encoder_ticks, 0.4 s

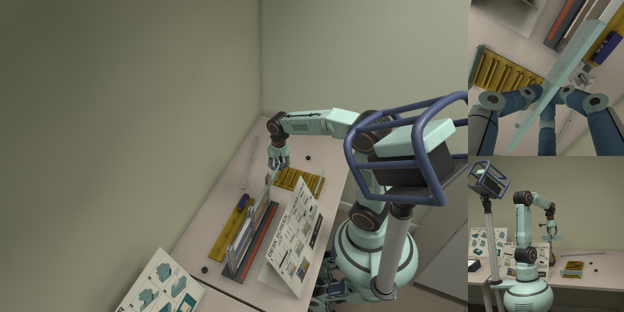R joints 25 -2 111 4 62 -17, 337 -156 271, -1 0 -100, 98 -18 -1, 3, tips 0 -12 146, 6 6 144, -6 5 144. Torso joints 224. Base. Camera 213 721 1266, 24 -65 -72, -96 -27 -8
2336,2027,3317,2097,2752,1857,3,0,-12,146,6,6,144,-6,5,144,224,0,0,2048

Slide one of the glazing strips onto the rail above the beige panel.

2179,2018,3240,2074,2832,2026,0,0,3,138,-8,-4,134,7,-4,134,224,0,0,2048
